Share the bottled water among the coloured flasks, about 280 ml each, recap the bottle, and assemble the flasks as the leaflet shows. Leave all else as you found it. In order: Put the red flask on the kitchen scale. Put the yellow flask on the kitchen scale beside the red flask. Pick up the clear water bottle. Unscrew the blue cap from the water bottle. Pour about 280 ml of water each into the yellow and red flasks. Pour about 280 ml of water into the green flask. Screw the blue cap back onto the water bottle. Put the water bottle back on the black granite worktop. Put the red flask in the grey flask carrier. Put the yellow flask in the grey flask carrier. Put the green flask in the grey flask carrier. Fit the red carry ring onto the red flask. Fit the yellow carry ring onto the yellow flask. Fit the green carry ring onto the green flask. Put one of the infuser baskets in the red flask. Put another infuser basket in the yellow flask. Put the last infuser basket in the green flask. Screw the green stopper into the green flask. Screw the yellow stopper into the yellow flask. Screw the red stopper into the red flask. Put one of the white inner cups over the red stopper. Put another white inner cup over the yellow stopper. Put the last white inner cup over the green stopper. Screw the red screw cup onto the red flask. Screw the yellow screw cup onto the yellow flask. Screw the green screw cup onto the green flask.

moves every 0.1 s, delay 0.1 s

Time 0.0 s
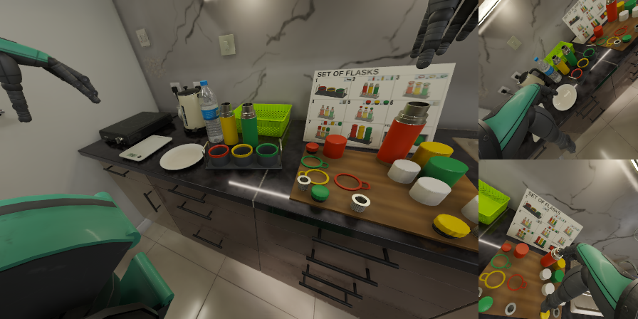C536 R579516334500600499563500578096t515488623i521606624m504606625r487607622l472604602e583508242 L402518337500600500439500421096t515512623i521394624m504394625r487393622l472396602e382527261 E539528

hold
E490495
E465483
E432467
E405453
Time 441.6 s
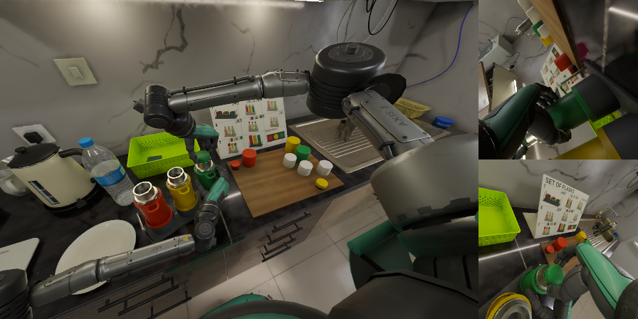C542 R472584349500600498538501593049t515514625i524578625m507578625r490542557l479541552e550521324 L473611347443508581418500442061t515493624i520417625m504417625r487417622l473418609e411581254 E477540

R502499500500445501500r500500504 Lt501469495i500516498m501510498r500504499l500501500
R501499500500445501500r500499503l500500503 Lt501468495
R500500499500446502500r500500502
R500500499500448502500t500501500r500500502l501500502e537509492 Ll500502500e501500500
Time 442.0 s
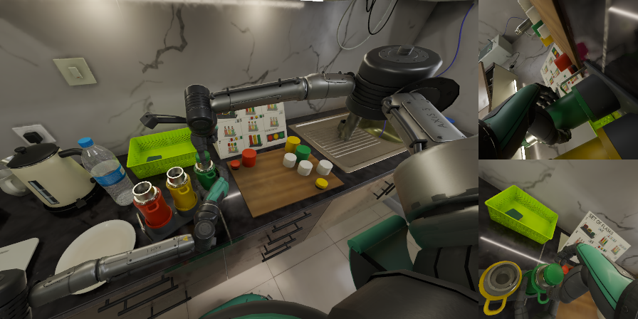C542 R472584348501600498460502592053t515512625i524580625m507581625r490541562l478539557e569524322 L473611347443508581418499442061t515493624i521417625m504417625r487417621l473417609e410581254 E477540

R500500500500451502500r500500502 Lt501469495i500515498
R500499501500453502500r500500502l501500502
R500500501500455502500l500500502
R500499501500456502500r500500502
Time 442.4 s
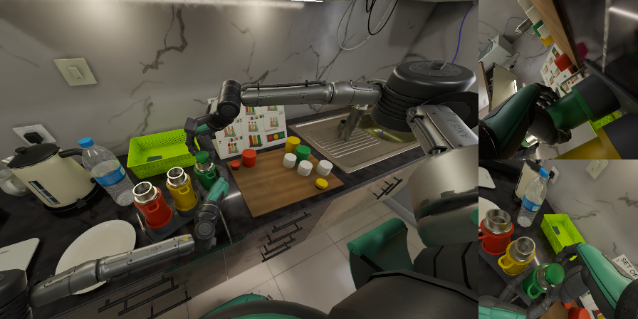C542 R472585348500600499410501543053t515513625i524580625m507581625r490541565l479539559e577529320 L473611347443508582418500442061t515493624i521417625m504417625r487417621l473417609e410581254 E477540

R500499501500456501500r500499501e491523505 Lt501470496l500503501
R500500501500455501500
R500501501500451501500
R499500500500447501500 Li500514498l500501500
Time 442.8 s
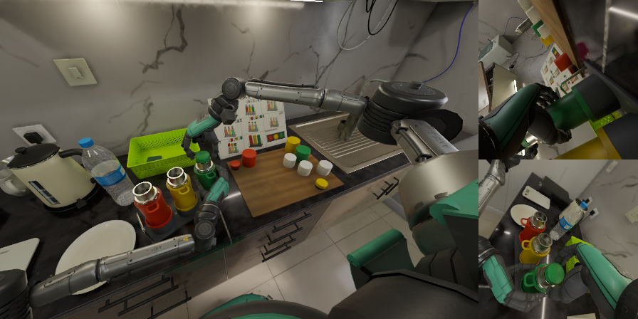C542 R473585349500600499402500479052t515513625i524580625m507581625r490540566l478539560e570538323 L473611347443508581418500442061t515493624i521417625m504417625r487417621l473418609e410581254 E477540

R499500500500445501500
R499500500500447501500
R499500500500464501500
R500500499500484500500
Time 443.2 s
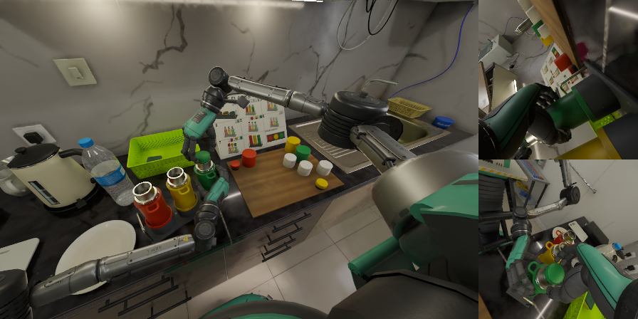C542 R472585349499600498444498417052t515513625i524580625m507581625r490540566l478539560e551541326 L473611347443508581418500442061t515493624i521417625m504417625r487417621l473417609e411581254 E477540

hold
R501499500501500499500
hold
hold
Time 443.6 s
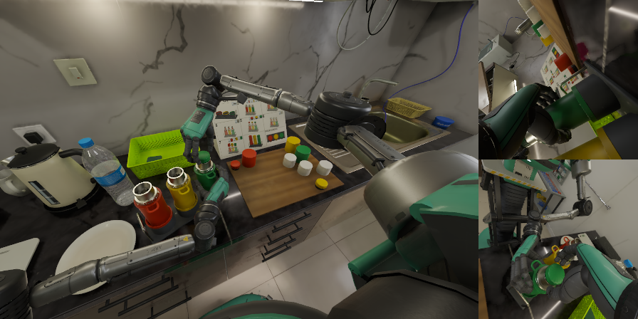C542 R472585349499600498450498414052t515513625i524580625m507581625r490540566l478539560e549541326 L473611347443508581418500442061t515493624i521417625m504417625r487417621l473417609e410581254 E477540

R499501500t500503500i500497500m500497500
R499501500501501499500t500505500i500495500m500495500
hold
Rt500505500i500495500m500495500
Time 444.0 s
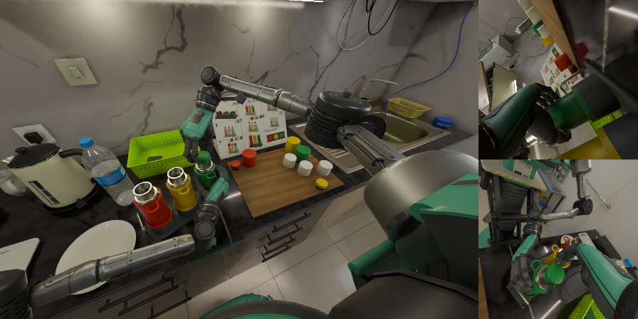C542 R472585349500600499449499414046t515516625i524577625m507577625r490540566l478539560e549541326 L473611347443508581418500442061t515493624i521417625m504417625r487417621l473417609e410581254 E477540

Rt500504500i500496500m500495500
Rt500504500i500496500m499500500
Rt500507499i499497500m500497499l500500499
R500500501500504500500t502524494i498490498m499489497r500501498l501500498
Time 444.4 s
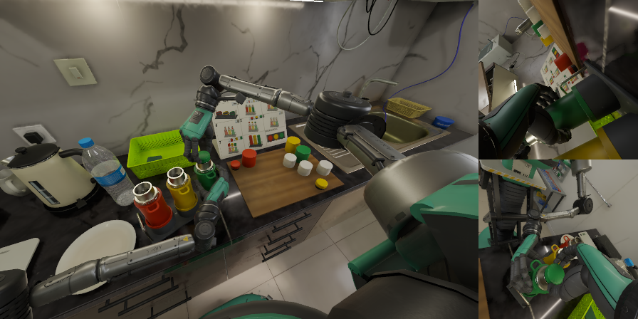C542 R472585349500600499449499414041t515519625i524574625m506575625r490540566l478539560e549541326 L473611347443508581418500442061t515493624i521417625m504417625r487417621l473417609e411581254 E477540

R500500501500522500500t504537486i498482495m500481493r500500497l501500497e524498500
R501500500500542499500t504537486i498481495
R502500500500553499500t503534488i498480495m500481494r500500497l501500497 Lt502470496
R501500500501555500500t502531490i497482496m499482495r500500497e548491491
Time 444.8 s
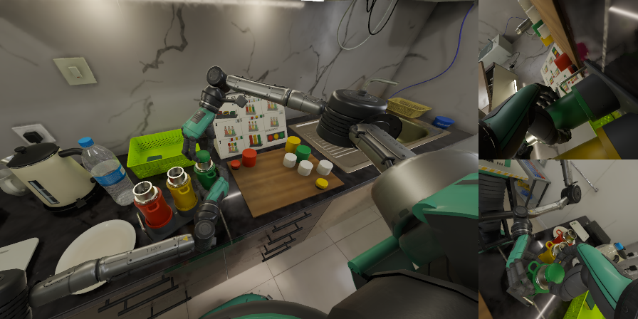C542 R472585349501600499419501442037t515522624i524574625m507574625r490540563l479539557e564539325 L473611347443508582418500442061t515493624i521417625m504417625r487417621l473417609e410581254 E477540

R500500500501552500500t502527492i498485497m499485496l501500498
R500500500501549500500t501521494i498488498m499488497r500500497l500500498
R500500500500547500500t500515497i499491499m500491498l500500498
R500500500500546500500t500511498i499493499m500493499r500501497l500500498
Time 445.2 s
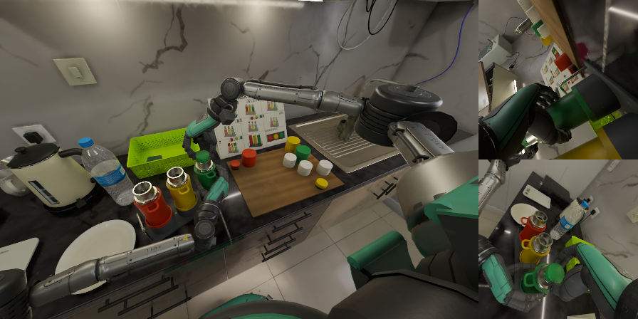C542 R472585349501600499401501513037t515521624i524574625m506574625r490540560l479539554e576534321 L473611347443508582418500442061t515493624i521417625m504417625r487417621l473417609e410581254 E477540

R500500500500547500500t500508498i499495499m501495499l500501498
R500500500501549499500t500509498e488497504
R500500501501552499500t500511498i499494499m500494499r499501498
R500500501500554500500t500517497i498492499m500492498r499501499l500501499
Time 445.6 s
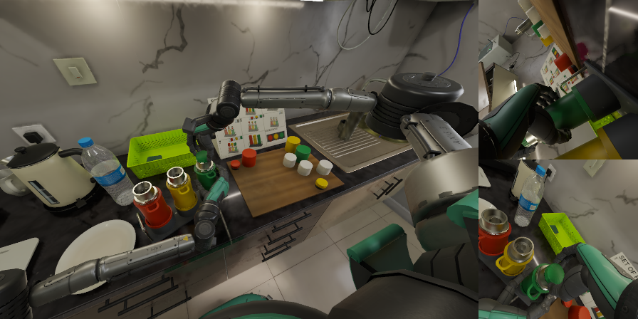C542 R472584348501600499432501574039t515520624i524573625m507574625r491541558l479540552e573531322 L473610347443508581418499442061t515493624i521417625m504417625r487417621l473417609e410581254 E477540

R500500501500555500500t501525494i498488498m499488497e458494509
R500500500500555499500t501526493i498487497m500488496r500502499e451489507
R500500500500555498500t501525494l500501500
R500500500500554499500t501523495i499490498m500490497e447494501
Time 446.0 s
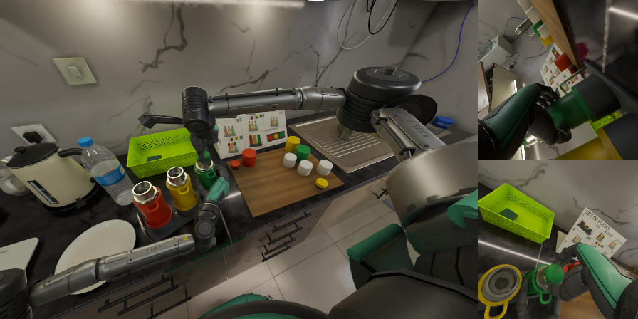C542 R472586349500600499506501600037t515520624i524572625m506573625r490542556l478541551e554530325 L473611347443508582418499443061t515493624i521417625m505417625r487417621l473417609e411581254 E477540

R500501499500548499500t502521495i499491498l500501500e455486497
R500500500500528499500t504519496i499493499m499492498
R501499500500510499500t510516497i498495499m499492498 Lt503469496i499515499m500510499r501504500
Rt514513499i498497500m499493499 Lt503468495
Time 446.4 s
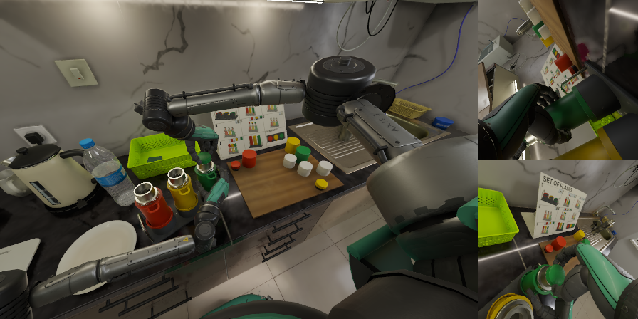C542 R472586349500600500557500582036t506521624i525570625m507574625r490543556l478542551e542527324 L473612347443508582418500443061t515493624i521418625m505417625r487417621l473417609e411581254 E477540

Rt514510499i498498500m499494499 Lt504463493i499517498m500511498l500502500
Rt513508500m499495499 Lt504461492i499518497
R501500500t511507500i498499500r500500501
Rt509505500m499496499r500499502l501499501 Lt504464494i499517498l500503501
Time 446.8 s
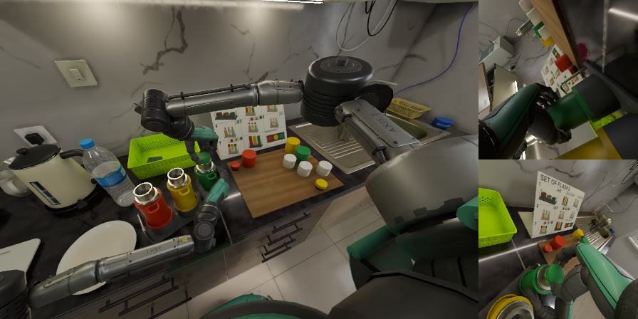C542 R472586349501600500557500582038t509520624i525571625m507574626r490543556l478542551e542527325 L473612347444508582417499444060t515493624i521418625m504417625r488417621l473417609e410581254 E477540

Ri498499500m499497499r500499503l501499502 Lt504467495i500516499m500510499r500504500
Rt506505499r500499503l501498503 Lt503469496i500515499
Rt506507499i499497499 Lt503473497i500513499m500509499r500503500l500501500
Rt507510499i499495499m500497500 Lt502475497i499512499m500508499l499500500
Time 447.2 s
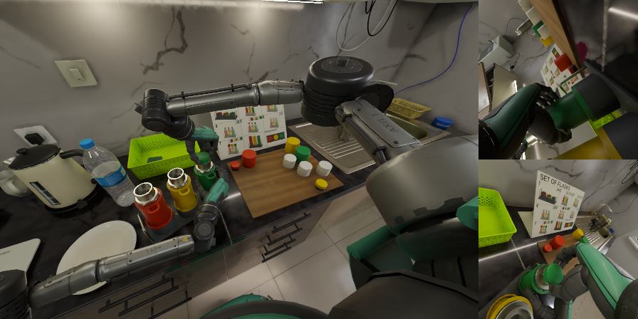C542 R472586349501600499557500582039t512519624i524573626m506572625r490542559l479540554e542527325 L473612348443508582418499443061t516493625i521417625m504417625r488417621l473418610e410581254 E477540

Rt508515498i499493499m500495499r500500499l500501499
Rt508521496i498490498m500492498r500501498 Lt502471497i500514499m500509499l500501500
Rt508520496r500501497l500501498 Lt503469495i500515498m500510498
Rt508517497i498491498m500494498l500501498 Lt503467495i500516498r500504500
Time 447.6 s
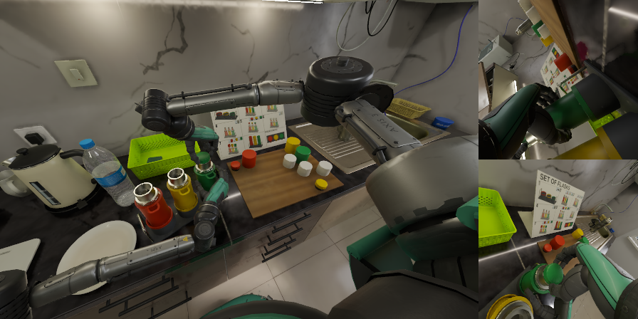C542 R472586349501600499557500582037t513520624i524573626m506571625r490542558l478541553e542527325 L473612348443508582418499443061t515493625i521417625m504417625r487416621l473417609e410581254 E477540

Rt508514498i498493499m500496499 Lt503460492i499520497m500513498r500505500l500502500
Rt508512498i499494499m500497499r499501499 Lt504459491
Rt507511498m500498499
Rt505508499i499496499r500500499 Lt503467495i500516498m500510498r500504500
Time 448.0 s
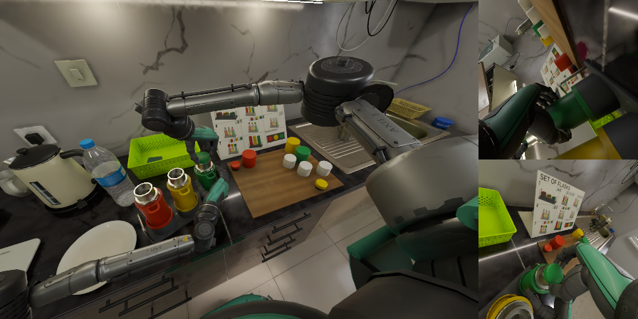C542 R472586349501600499557500582037t513520624i524573626m506572625r490543557l478542551e542527325 L473612348443508582418499443060t515493625i520417625m504417625r487417622l473418609e410581254 E477540

R500499501t502503500i499498500m500499500r501500500e499495499 L501499499t501487500i500506500m500504500r500502500l500501500e501501501
Rt500499500i499500500m500500501r501499500e499492498 L501499498t500501500i500499500m500499500r500499500l500499500e500503501
Rt500499500i500501500m500501500 Lt500501500
Rt501499500i500502500m500502500 Lt500501500i500498500m500498500r500498500
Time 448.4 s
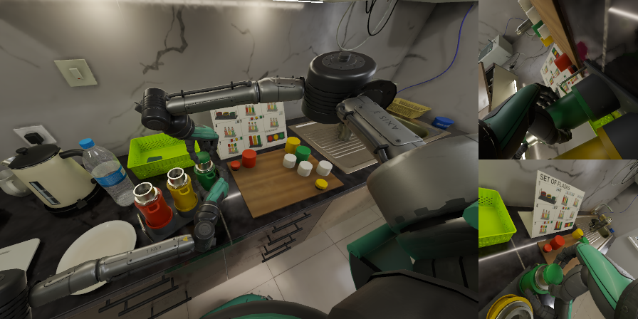C542 R472585349500600499557500582040t512518625i524573626m506572626r491543557l478542551e542524324 L473611347443508582418499443064t515495625i520416625m504416626r487416622l473417609e410581254 E477540

Rt501499500i500503500m500503500 Lt500502500i500498500m500498500r500497500l500497500
R500498500t501496500i500505500m500506500r500500501l500500501 Lt500504500i500494500m500494500r500494500l500494500
R501493500498499500500t502490500i500510500m500510500r500499504l501498503e503493499 Lt500505500i500493500m500494500r500493500l500493499
R504486500496497500500t503487500i500512500m500513500r499499503l500499503e506487498 L501500499t500502500
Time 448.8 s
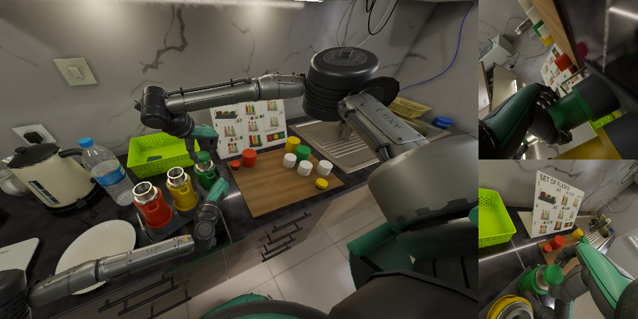C542 R472584349501600499557501582047t513515625i524577626m506577625r491542557l478542552e542523324 L473611347443508581418500442071t515498625i520412625m504412626r487411622l473411609e410580254 E477540

R509489500492493500500t502492500r499498507l501498505 L505500494i501498500l500496499
R513498500487490499500l500499503 L510501487r501499500
R515503502485489500500l500500503 L517498477t500499500
R516508502484488500500r500500502l500500502 L520500468
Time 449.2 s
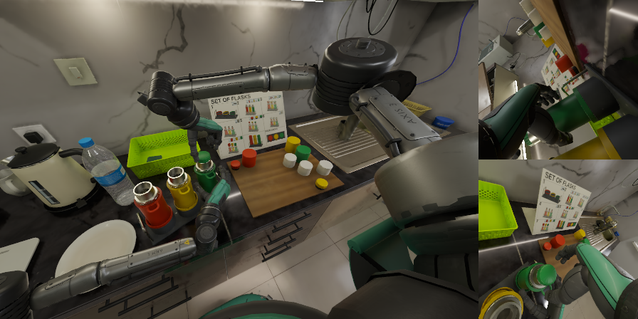C542 R477581349502599485548512587068t515505625i524588626m506588625r490540564l478539557e549521324 L476611343443508581418500442076t515499625i521408625m504409626r487408622l473407608e412583253 E477540

R516509501484488500500r500500502 L506502464499498499500e498508490
R516509501485488500500 L487505464497496498500e486503484
R516510501485488500500l501500501 L471506469496495498500e477499478
R516510501485488501500 L463506475496495497500e474495476
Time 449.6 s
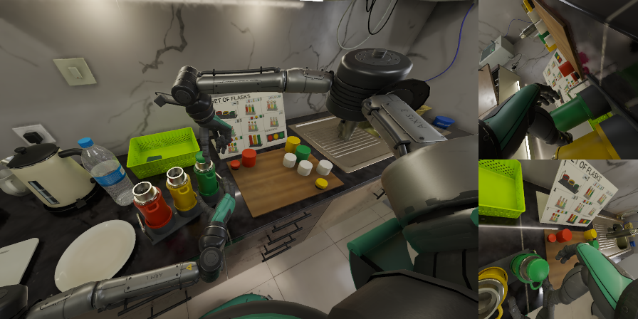C542 R483585348507593463532533589068t515505625i524588626m506588625r490540566l478539558e556525325 L476612328440512579420500440075t515499625i521408625m504408626r488407622l473407608e406584246 E477540

R516510501486487502500 L468505483497495498500
R518510502486487503500 L478504489498497499500
R519510502486487504500 L489502495
R519510502487486504500 L497500498500499500500
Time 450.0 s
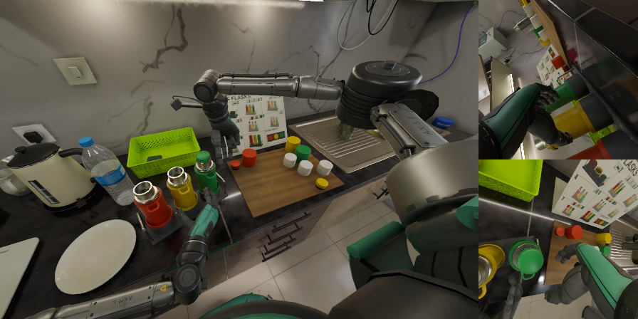C542 R491589348512583446514552584068t515505625i524588626m506588625r490540566l479540559e564530324 L464614321437517576423499436075t515499625i521408625m504408626r488407622l473407608e400582240 E477540

R519509501487486505500
R520509502488487506500 L500500500
R521510502489487507500
R521510502489486508500
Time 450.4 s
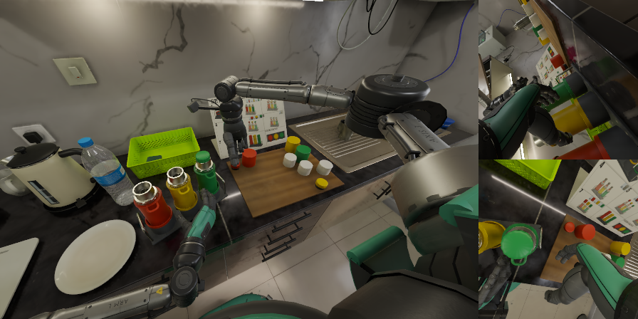C542 R500593348518573435493567574068t515505625i524588626m506588625r490540566l479540559e570534323 L464614321436516575424500436075t515499625i521408625m504408626r488407622l473407608e400583240 E477540

R522510502489486509500
R523510502490486510500
R524510502491486511500
R524510502492486511500
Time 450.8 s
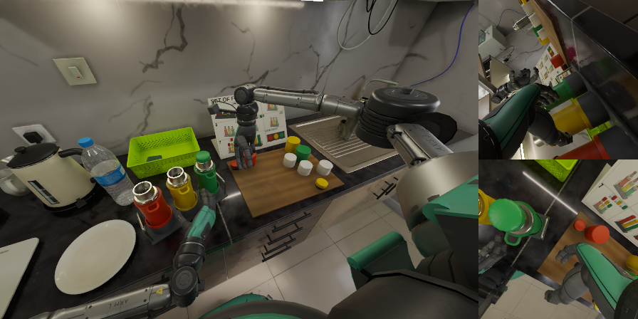C542 R510597349523565428469575558068t515505625i524588626m506588625r490540566l479540559e577539321 L464614321436516575424500436075t515499625i521408625m504408626r488407622l473407608e400583240 E477540

R525510502494487512500
R526510502494487513500
R527510503495487513500
R528511503496486513500
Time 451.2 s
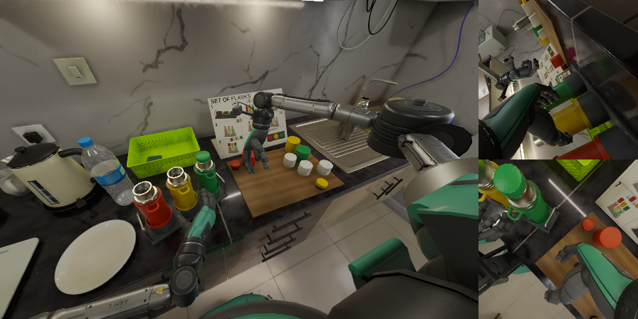C542 R521601350526563427446572543068t515505625i524588626m506588625r490540566l479540559e583543318 L464614321436516575424500436075t515499625i521408625m504408626r488407622l473407608e400583240 E477540

R529510503498486514500
R529510502499487515500
R529510502501488515500
R530510502502488514500
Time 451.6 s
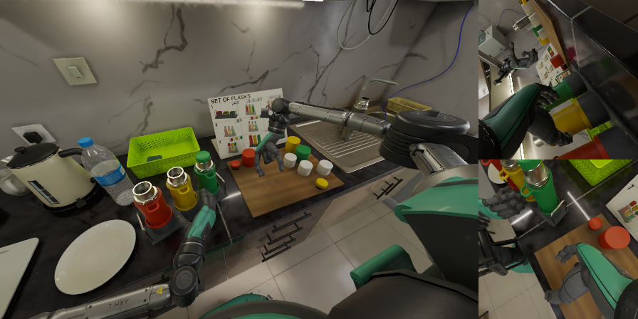C542 R533606351527566430425560528068t515505625i524588626m506588625r490540566l479540559e590546314 L464614321436516575424500436075t515499625i521408625m504408626r488407622l473407608e400583240 E477540

R531509503503488514500e515500489
R532510503504488514500
R532509502506488514500
R533509502507489514500
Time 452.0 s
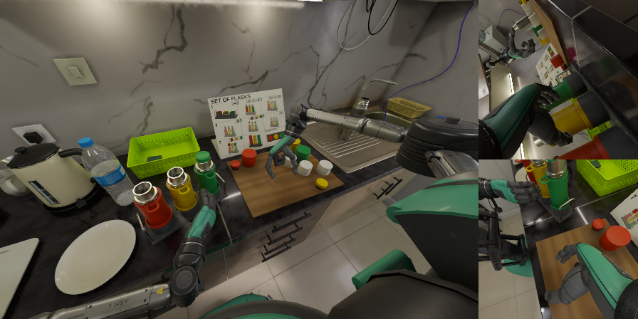C542 R546611353524575438410541516068t515505625i524588626m506588625r490540566l479540559e596547309 L464614321436516575424500435075t515499625i521408625m504408626r488407622l473407608e400583240 E477540

R533508502508489513500
R532508502509489512500
R531507502511489511500
R531507502512489511500
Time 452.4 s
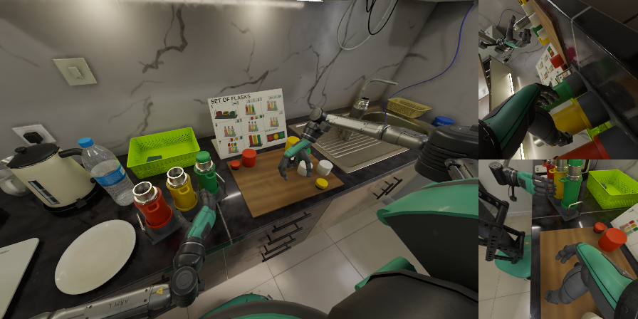C542 R560615354517586452403522504068t515505625i524588626m506588625r490540566l479540559e603547303 L464614321436516575424500436075t515499625i521408625m504408626r488407622l473407608e400583240 E477540

R531505502512488510500
R532505503513488508500
R531505503514489508500
R529505502514490507500
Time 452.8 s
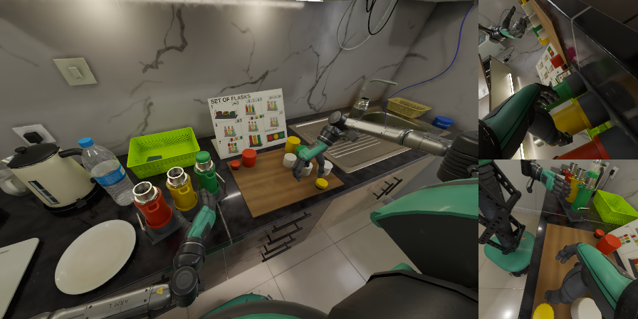C542 R573618356511595472401509490068t515505625i524588626m506588625r490540566l479540559e608546298 L464614321436516575424500436075t515499625i521408625m504408626r488407622l473407608e400583240 E477540

R519503501509493504500
hold
R500500500500499500500
hold
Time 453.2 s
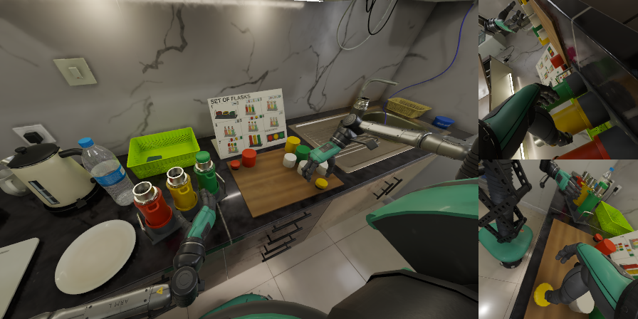C542 R580619357508598483402505483068t515505625i524588626m506588625r490540566l479540559e609545296 L464614321436516575424500435075t515499625i521408625m504408626r488407622l473407608e400583240 E477540

hold
hold
R513501501506496503500
R524503502512491505500
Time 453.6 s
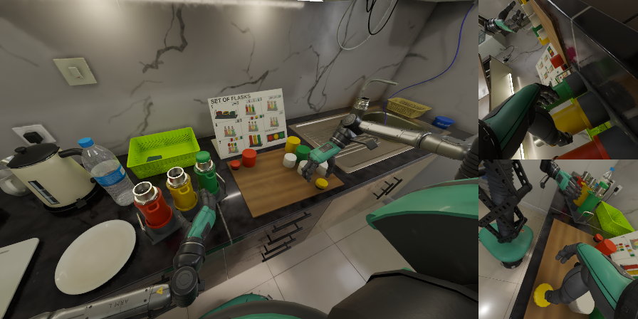C542 R580619357507598484402504482068t515505625i524588626m506588625r490540566l479540559e610545295 L464614321436516575424500435075t515499625i521408625m504408626r488407622l473407608e400583240 E477540

R525503502513491505500
R520502501510493504500
R511501501505496502500
hold
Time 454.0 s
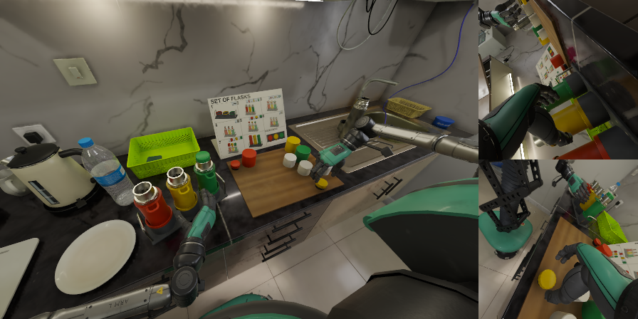C542 R589620359502600500404502471068t515505625i524588626m506588625r490540566l479540559e612543292 L464614321436516575424500436075t515499625i521408625m504408626r488407622l473407608e400583240 E477540

R499500500500500500500
hold
hold
hold
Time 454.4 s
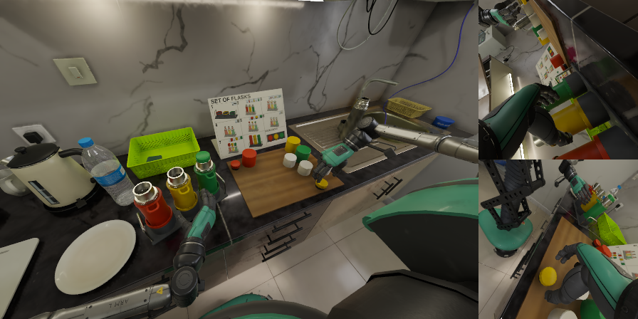C542 R590620359502600501404502470068t515505625i524588626m506588625r490540566l479540559e612543292 L464614321436516575424500435075t515499625i521408625m504408626r488407622l473407608e400583240 E477540

hold
hold
hold
hold
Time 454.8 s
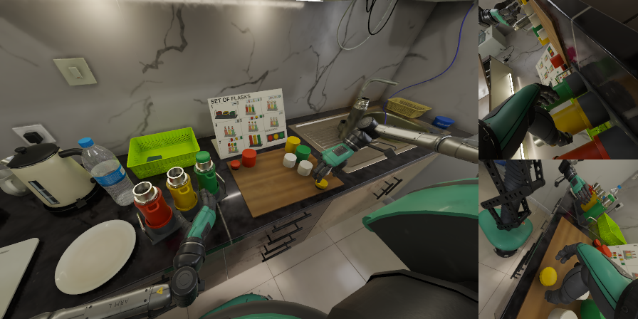C542 R590620359502600501404502471068t515505625i524588626m506588625r490540566l479540559e612543292 L464614321436516575424500435075t515499625i521408625m504408626r488407622l473407608e400583240 E477540

hold
hold
hold
hold
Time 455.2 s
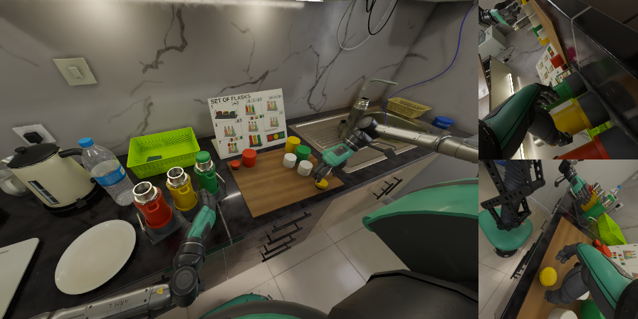C542 R590620359502600501404502471068t515505625i524588626m506588625r490540566l479540559e612543292 L464614321436516575424500435075t515499625i521408625m504408626r488407622l473407608e400583240 E477540

hold
hold
hold
hold
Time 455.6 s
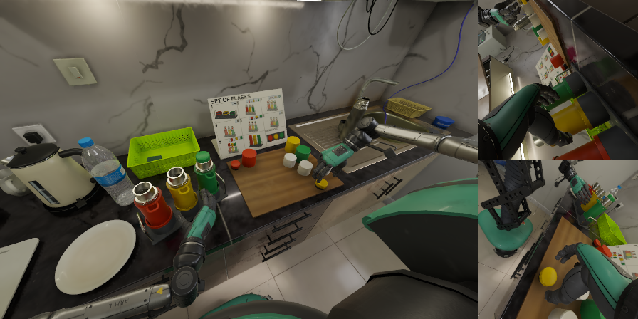C542 R590620359502600501404502471068t515505625i524588626m506588625r490540566l479540559e612543292 L464614321436516575424500435075t515499625i521408625m504408626r488407622l473407608e400583240 E477540

hold
hold
hold
hold
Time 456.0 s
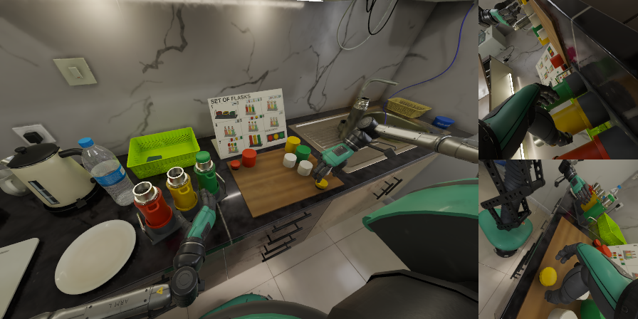C542 R590620359502600501404502471068t515505625i524588626m506588625r490540566l479540559e612543292 L464614321436516575424500435075t515499625i521408625m504408626r488407622l473407608e400583240 E477540

hold
hold
R499508500500499501500t500501500i500499500m500498500
R498516501t500504500i500497500m500495500
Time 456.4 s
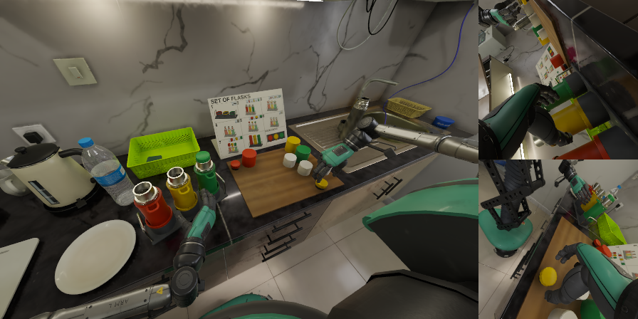C542 R590621359501600501405502470068t515505625i524588626m506588625r490540566l479540559e612544293 L464614321436516575424500435075t515499625i521408625m504408626r488407622l473407608e400583240 E477540

R499520501499500501500
R500518500t500504500i500497500m500495500
R500512500t500504500i500496500
hold
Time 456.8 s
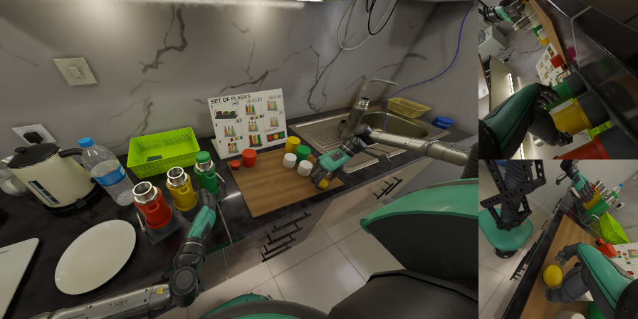C542 R589628359500600500405500470060t515509625i524585626m506583626r490540566l479540559e610547295 L464614321436516575424499436075t515499625i521408625m504408626r488407622l473407608e400583240 E477540

Rt500503500i500499500m500498500
R500499499t501514498i500494499m500492498r500500498l500500499
Rt500503500i500498500m500498500r500500499l500499500
Rt500498500i500499500m500502500r501500500l500499501
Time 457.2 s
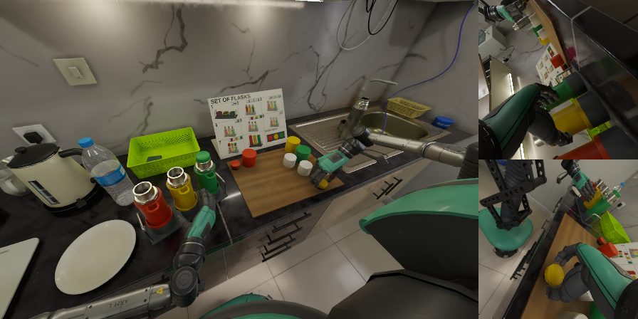C542 R589629359500600500405500470046t515518624i524580625m506577625r490540566l479540559e610547295 L464614321436516575424500435075t515499625i521408625m504408626r488407622l473407608e400583240 E477540

Ri500502500r500500501
Rl500500501
hold
Rt500501500i500499500m501500500
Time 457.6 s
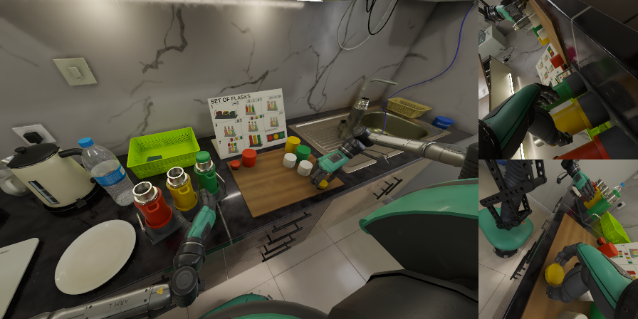C542 R589629359500600500405500470053t515513624i524581625m506581625r490540566l479539560e610547295 L464614321436516575424500435075t515499625i521408625m504408626r488407622l473407608e400583240 E477540

R500500500t500506500i500495500m500495500 L497499504
L492499510500500499500
R500501500i500495500m500495500 L487499515
Rt500504500i500495500m500495500 L484499518
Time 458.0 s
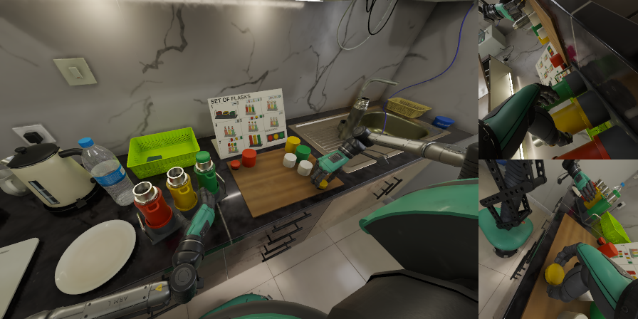C542 R589629359500600500405500470044t515517624i524577625m506577625r490540566l478539560e610547295 L462614324436517575424500436075t515499625i521408625m504408626r488407622l473407608e399581240 E477540

Rt500504500i500495500m500495500 L484500518
Rt500499500i500499500m500499500 L486500515e495491503
Rt501517497i499493499m500493498r500500498l501501498 L491499511
Rt503533490i498486497m500486495r500500497 L496499505
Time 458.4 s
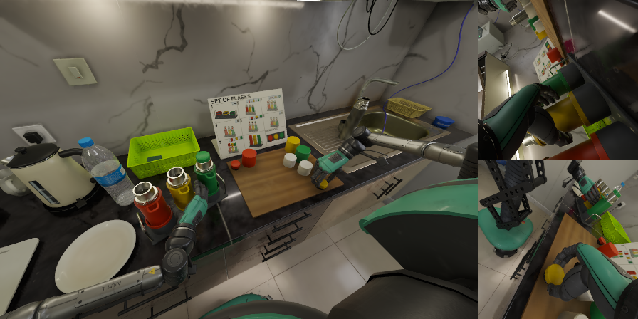C542 R589629359500600500405500470041t515518625i524574625m506574625r490540566l478539560e610547295 L455614331436517575424500435075t515499625i521408625m504408626r488407622l473407608e397578241 E477540

R497495498500499500500t504540485i498482495m499482493l501500497
R491488496500498500500t503535488m499483494r500500497l501500497
R479482490500495500500t502532489m499482494r500500497
R466478484500492500500t502528491i499484496m500484495r500500497l500500498
